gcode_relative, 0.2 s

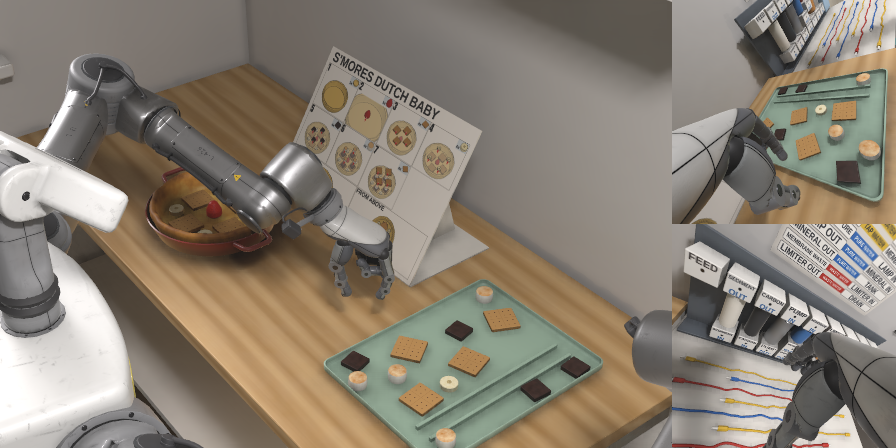R 714 -409 237, 0 0 -100, 97 -26 0, 104, tips 9 -10 133, 25 112 135, 7 113 135, -11 113 131. L 596 217 103, -1 0 -100, -83 56 1, 22, tips 14 -24 134, 16 -78 136, 7 -47 80, -10 -43 71. Base. Camera -81 -942 1163, 39 72 -57, 87 -48 -1

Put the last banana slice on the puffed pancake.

T1 G91 G1 X0.0 Y-0.4 Z-0.1
T2 G91 G1 X15.1 Y-45.2 Z-0.3 A0.0 B0.0 C0.3 S22.0
